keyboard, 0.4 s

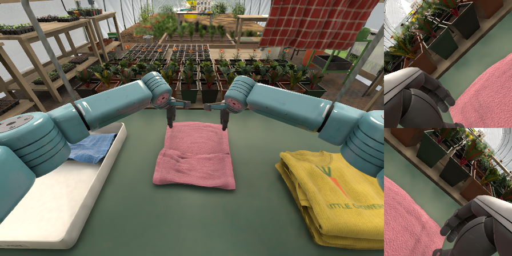R 125 401 499, 0 100 2, 11 -2 99, 22, tips 15 28 124, 21 66 125, 4 65 125. L -82 399 516, 0 100 1, 0 1 -100, 30, tips 15 -24 124, 21 -69 125, 4 -69 125. Base. Head 0 40. Camera 452, 0 64 77, 100 0 0

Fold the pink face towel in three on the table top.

R> a1 f7 w33 e1 L> d1 f7 w33 i1 q2
